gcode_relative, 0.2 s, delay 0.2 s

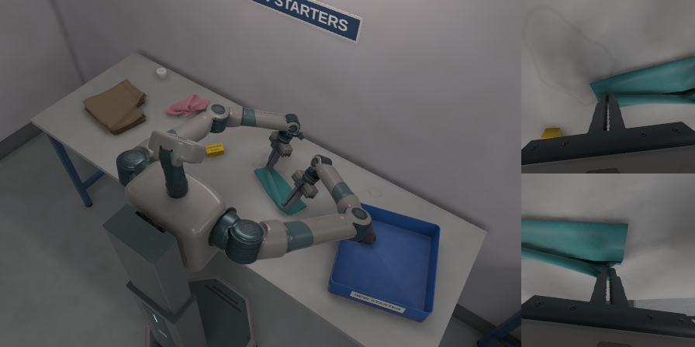R 507 -141 46, -51 27 -82, -47 -88 0, 7. L 650 50 47, -34 17 -93, -47 -88 1, 5. Base. Camera -419 -627 1565, 52 35 -78, 58 -81 2

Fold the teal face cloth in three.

T1 G91 G1 X3.5 Y-2.0 Z-3.6 A0.2 B0.1 C0.0 S4.1
T2 G91 G1 X3.5 Y-1.3 Z-4.2 A0.0 B0.0 C0.0 S6.5
